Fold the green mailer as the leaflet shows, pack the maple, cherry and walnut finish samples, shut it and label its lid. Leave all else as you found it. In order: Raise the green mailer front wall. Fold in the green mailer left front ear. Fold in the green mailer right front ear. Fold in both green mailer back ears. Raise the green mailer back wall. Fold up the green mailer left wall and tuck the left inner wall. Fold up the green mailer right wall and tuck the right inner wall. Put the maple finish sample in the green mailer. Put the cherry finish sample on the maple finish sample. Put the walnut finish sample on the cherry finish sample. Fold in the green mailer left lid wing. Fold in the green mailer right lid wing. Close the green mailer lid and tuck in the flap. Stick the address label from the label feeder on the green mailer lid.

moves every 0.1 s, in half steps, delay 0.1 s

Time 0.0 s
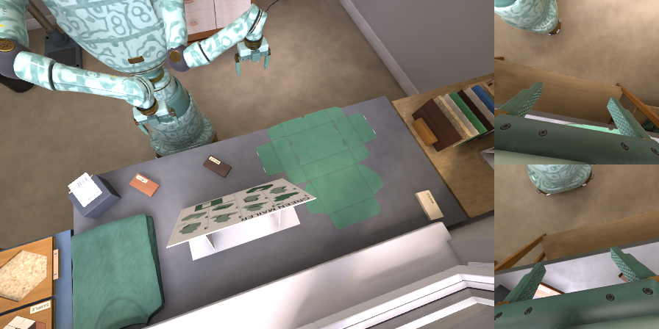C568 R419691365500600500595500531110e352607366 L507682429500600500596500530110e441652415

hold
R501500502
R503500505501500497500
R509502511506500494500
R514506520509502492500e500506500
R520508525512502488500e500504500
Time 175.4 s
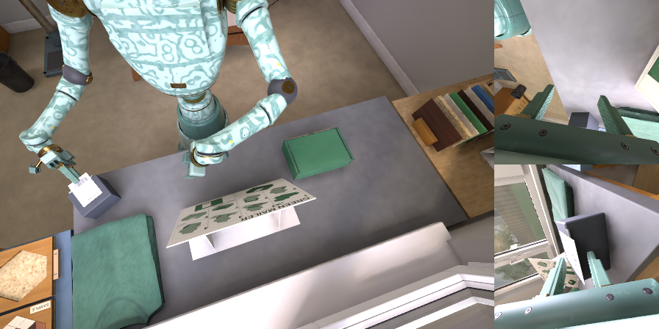C568 R345702313568534435475594524036e336669414 L446692325450586512501514401074e529638367

hold
hold
hold
hold
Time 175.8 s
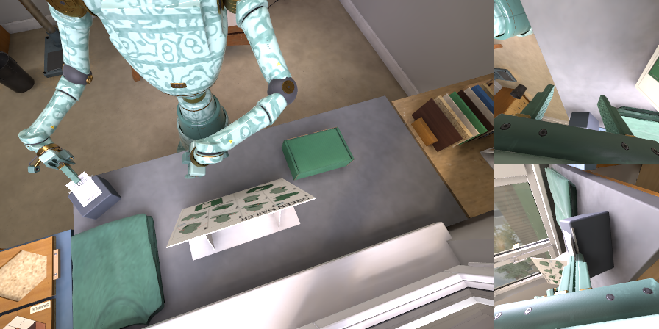C568 R346700313568533434476594523000e336669414 L447692326450586512501514401074e529638367

hold
hold
hold
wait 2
R492504508
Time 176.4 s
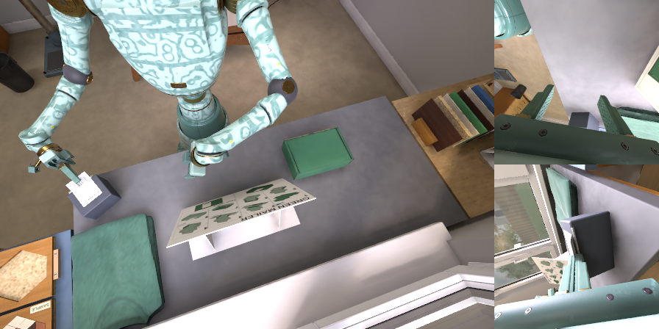C568 R345700313568532434477595522000e336669414 L447692326450586512501514401074e529638367

R486492514
R480480520
R480470524
R488464516502498502500
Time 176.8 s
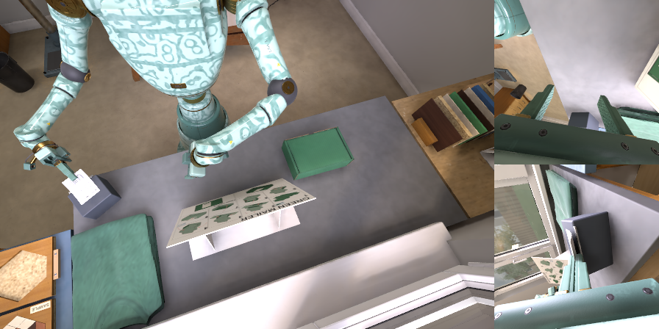C568 R342697315567534434476594524000e334668416 L446692325450586512501514401074e529638367

R492456510502498502500
R492444510504500504500
R490434512506500506500
R492440512
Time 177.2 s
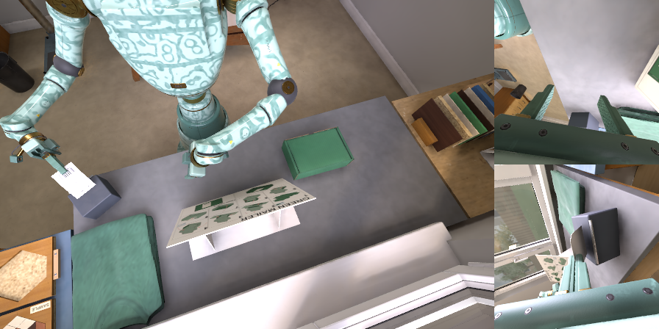C568 R340686318566538436473593526000e329665421 L446692325450586512501514401074e529638367

R496452506504498502500
R498474502
R500490502500500502500
R500498502
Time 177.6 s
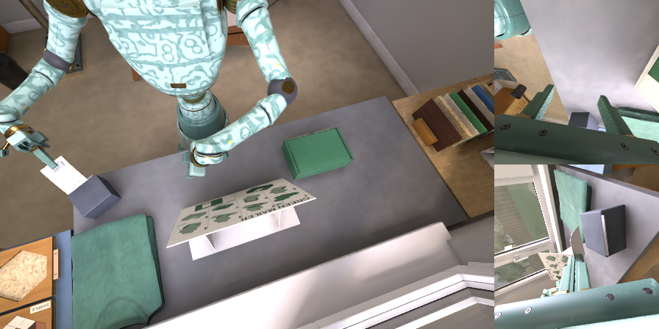C568 R339678319566541437471591528000e323660423 L446692325450586512501514401074e529638367

hold
hold
hold
hold
